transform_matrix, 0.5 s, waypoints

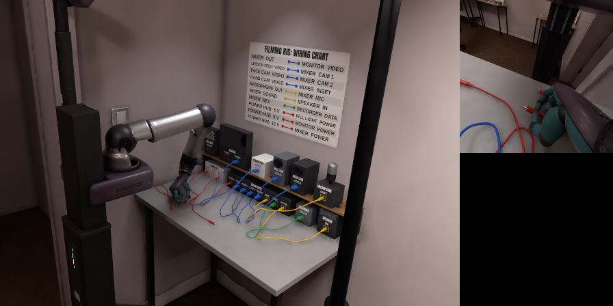R 383 38 15, 1 -40 -91, -100 -1 0, 0, tips 19 35 107, 19 53 109, 7 43 63, -10 41 58, -20 38 54. Base. Camera -597 -1245 858, 66 67 -34, 72 -69 5
matrix: 0.009 -1.000 0.009 0.383 -0.915 -0.011 -0.404 0.038 0.404 -0.005 -0.915 0.015; gripper: 0.000; thumb: 0.019 0.035 0.107; index: 0.019 0.053 0.109; middle: 0.007 0.043 0.063; ring: -0.010 0.041 0.058; little: -0.020 0.038 0.054
base: 0.000 0.000 0.000

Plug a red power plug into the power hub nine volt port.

matrix: 0.481 -0.820 0.310 0.441 -0.787 -0.560 -0.259 0.090 0.386 -0.120 -0.915 0.095; thumb: 0.022 0.061 0.087; index: 0.026 0.026 0.084; ring: -0.010 0.041 0.057; little: -0.019 0.038 0.055
